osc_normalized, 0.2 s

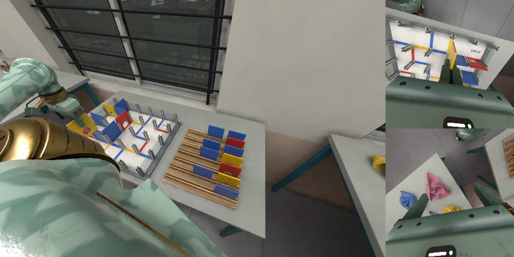R 403 -412 461, 0 0 -100, 0 100 0, 110. L 117 652 204, 0 -1 -100, -35 94 0, 3. Base. Head 41 48. Camera 131 52 592, 51 44 -74, 65 -76 0

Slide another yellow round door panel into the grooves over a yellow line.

[0.000, 0.000, 0.000, 0.000, 0.000, 0.000, -1.00, -0.002, 0.005, -0.057, 0.009, -0.010, -0.006, 1.00, 0.000, 0.000, 0.000, 0.000, 0.000]
